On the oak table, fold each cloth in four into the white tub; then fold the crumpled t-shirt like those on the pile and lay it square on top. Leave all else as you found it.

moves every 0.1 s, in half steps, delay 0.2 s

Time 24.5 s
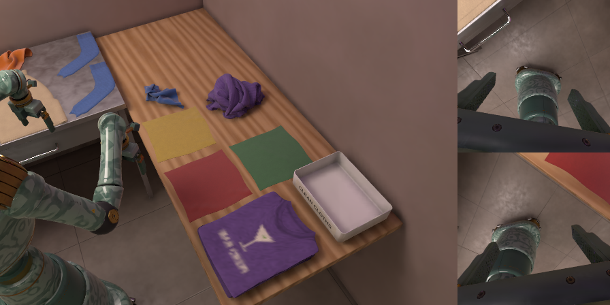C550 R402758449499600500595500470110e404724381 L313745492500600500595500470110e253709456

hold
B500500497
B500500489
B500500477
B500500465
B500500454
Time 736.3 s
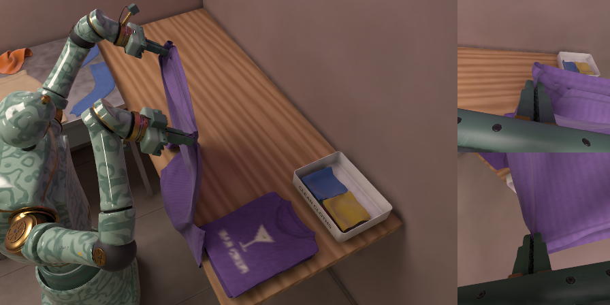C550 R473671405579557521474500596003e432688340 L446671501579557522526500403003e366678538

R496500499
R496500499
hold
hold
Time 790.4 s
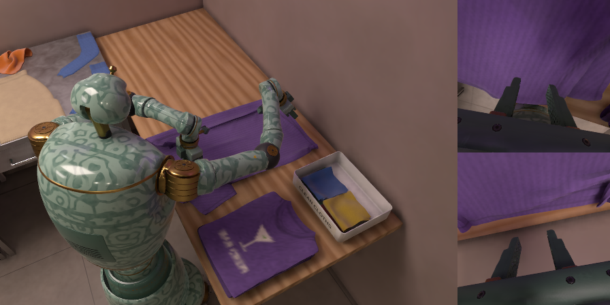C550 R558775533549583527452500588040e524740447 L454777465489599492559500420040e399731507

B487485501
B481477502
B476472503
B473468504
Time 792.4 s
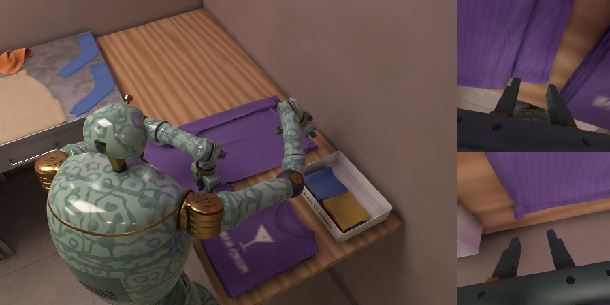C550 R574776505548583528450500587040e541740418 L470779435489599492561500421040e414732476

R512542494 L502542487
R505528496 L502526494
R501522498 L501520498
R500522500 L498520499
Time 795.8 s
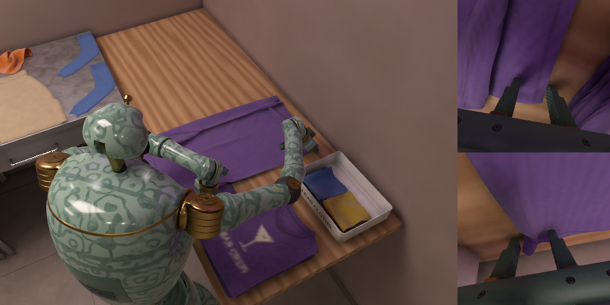C550 R578796504548583528450500587043e539747417 L471796431489599492561501421040e415745471

R499502504498500499500 L499506502498500499494
R500504503498500499492 L499506502498500499490
R499504504
R499504502500500500494 L499504502500500500496
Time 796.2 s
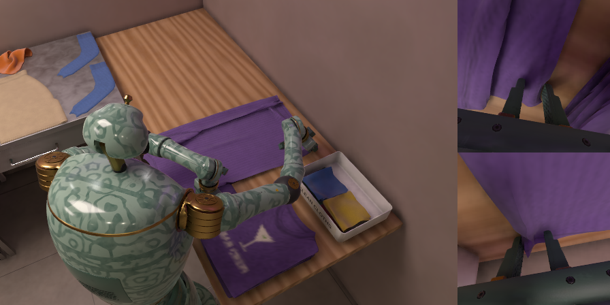C550 R578796504549583528451500587031e539747418 L471795431489599492561500421027e414745472

R498504503
R499504502499500502494 L499504502497500500494
R498504503 L498504503
R499504504498500499496 L498504503500500500497
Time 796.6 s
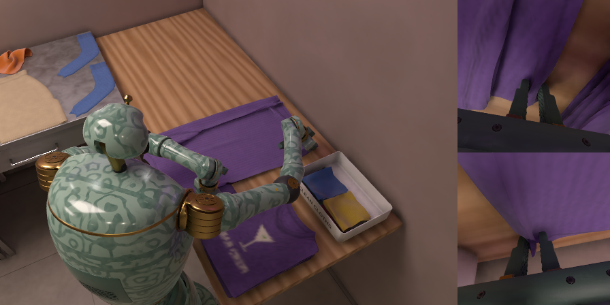C550 R578796505549583528451499587012e539747418 L471795432489599492561501421011e414744472

hold
R498504503500498500495 L498504503
R498504503
R498504503 L498504503
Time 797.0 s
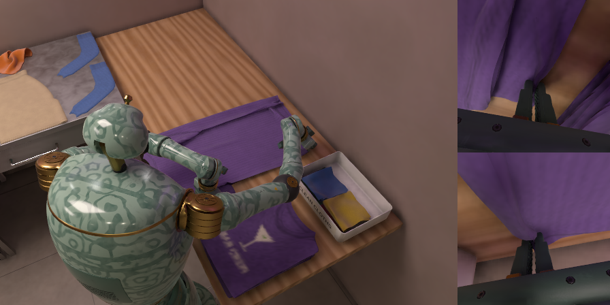C550 R578796505549583527451500587003e538747419 L471795432489599492561500420006e414745472

hold
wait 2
R498494506 L494486513498500499500
R496484509 L488466521497502498500
R494474513 L487454522497502498495e483478525
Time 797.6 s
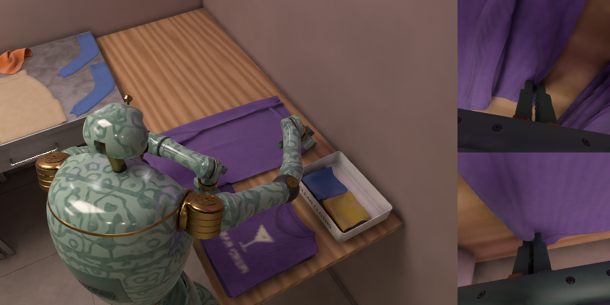C550 R577796505549583528450500587003e538747419 L471795432489599492561500420006e413745472

R493472510503500500500 L486454520497502498500e483478520
R493478510 L484460523498504496500e478478524
R492482511503498500500 L481462531498504496500e472480527
R491484513 L480466532498504496500
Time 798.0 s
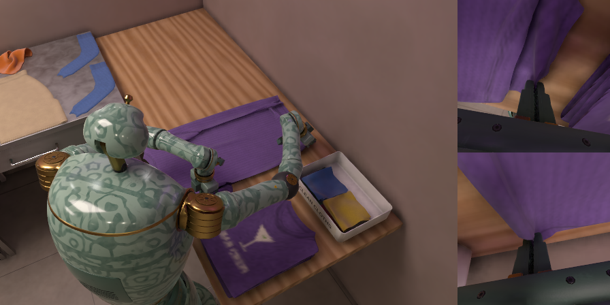C550 R577792508549583528450500587003e538745421 L468789436491599490560497420003e410741477

R492482514504498498500 L481464533496504495500
R494482513 L480466532495504497500
R492484514 L479466534495504497500
R491484516503498500500 L478468536496504495500
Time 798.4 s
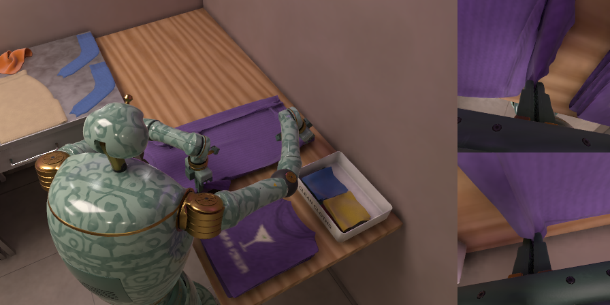C550 R575788511549582531449498586003e537744422 L464780443495599488557493418003e404737483

R489484516504498498500 L477472540496504495500
R489484516504498498500 L476472542496506495500e459498520
R490486518 L476472542496506495500
R491486516503498500500 L476472542495506494500
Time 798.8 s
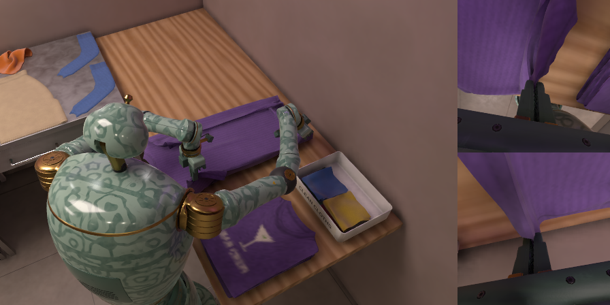C550 R573785514549581533449496586003e536743424 L460773451498599485554488417003e396734488

R490486518504498498500 L474472540495504494500
R490488518506498499500 L473480542495504494500
R489492519 L473486545495506494500
R489492519504498498500 L474490548495506494500
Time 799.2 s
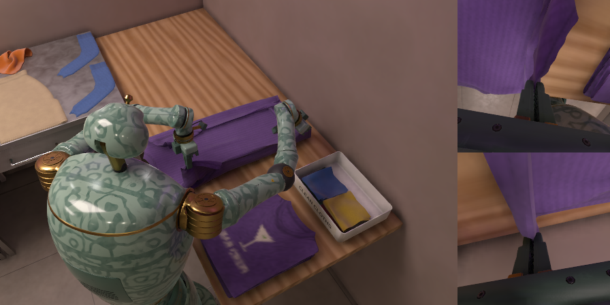C550 R571782518549580535448495585003e534742427 L454767461502598482550483415003e387733492

R488492521504498498500 L472488547495506494500e459512506
R489492519504498498500 L472488547496506492500e462512505
R489492519504498498500 L472490547496506492500e463510504
R489498519504498498500 L472500547495506494500e464514502
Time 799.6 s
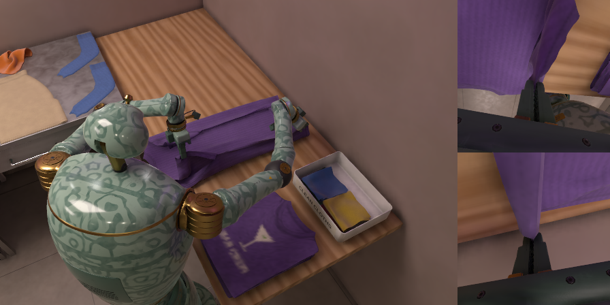C550 R569781521549578537447493584003e532741430 L450765469505597478547478414003e378734494

R489500519506498499500 L471508548496506495500e465520498
R487504518 L472514547495506494500
R487504518503498500500 L473512545496506492500
R489504519504498498500 L472514547496506492500
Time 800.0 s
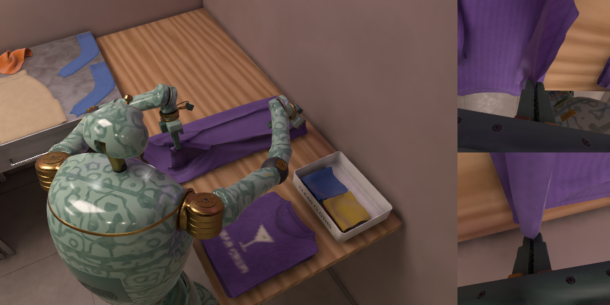C550 R567780526550577541445491583003e530740432 L443765481510596474541472413003e370737494

R489504519504498498500 L473514545497506493500
R491506516504498498500 L477520540496504495500
R492508514 L479526534496504495500
R492510514503498500500 L480528532496504495500
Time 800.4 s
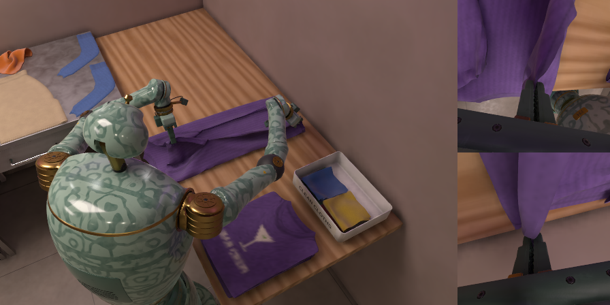C550 R565782530550575543444490583003e527740435 L437768491514594470535467413003e364741493

R492508514503498500500 L480528532496504495500
R491510513504498498500 L481528533496504495500e494526491
R492510511 L481526531498504496500e497526490
R495506507503500500500 L487516518500502497500e497516493
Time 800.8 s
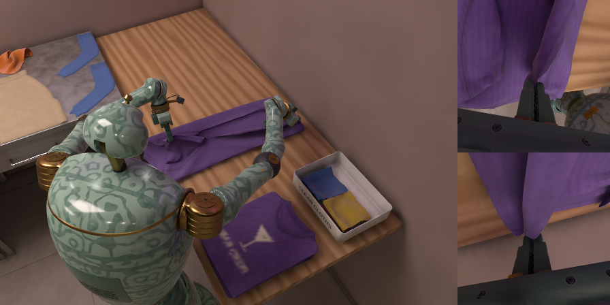C550 R563784534550574545443488582003e524740438 L433774498516593466532463413003e361746491

hold
hold
hold
hold
